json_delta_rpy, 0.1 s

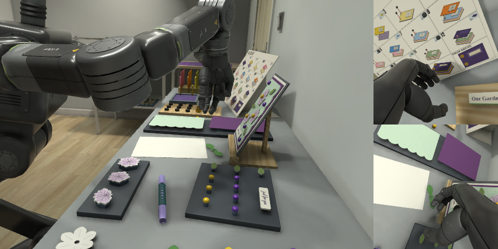R 513 -225 147, -23 -34 -91, 50 76 -41, 44, tips 15 17 124, 24 76 125, 6 76 125, -10 40 66, -21 39 60. L 690 275 94, 0 0 -100, -99 -11 0, 44, tips 15 -17 124, 21 -76 125, 4 -76 126, -12 -77 122, -27 -79 109. Base. Camera 340 -873 325, 18 93 -32, 98 -18 3

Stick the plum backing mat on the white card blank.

{"right": {"position": {"x": -0.3, "y": -0.3, "z": 0.1}}, "left": {"position": {"x": -0.3, "y": -0.3, "z": 0.4}}, "base": {"forward": 3.1, "left": 2.7, "turn_left": 0.3}}
